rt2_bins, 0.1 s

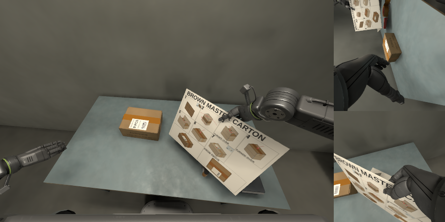R 434 -226 367, 3 69 -73, 66 -56 -50, 0, tips 13 32 104, 18 41 105, 3 41 103, -11 40 102, -23 39 91. L 355 530 221, 67 22 -71, -32 95 0, 81, tips 13 10 103, 18 -89 104, 3 -89 105, -10 -90 103, -23 -88 85. Base. Head 0 50. Camera 130 1 777, 64 0 -77, 0 -100 0

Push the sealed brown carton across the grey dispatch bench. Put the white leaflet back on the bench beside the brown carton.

0 125 142 128 128 128 141 255 128 128 128 128 128 128 128 128 128 128 128 128 128 128 128 128 128 128 128 128 128 0 128 128 128 128 128 128 128 128 128 128 128 128 128 128 128 128 128 128 128 128
